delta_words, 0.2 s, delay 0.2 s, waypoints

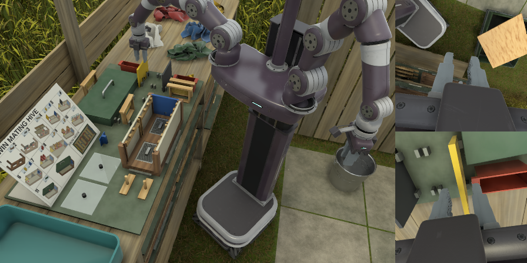R -270 994 1455, 0 100 0, -96 0 26, 33. L 517 816 659, 1 100 0, -11 0 -99, 24. Base. Camera 1151, 2 73 68, 100 -3 0

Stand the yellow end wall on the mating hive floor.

R down 35 cw 1 L right 0 tipaway 0 B500500500
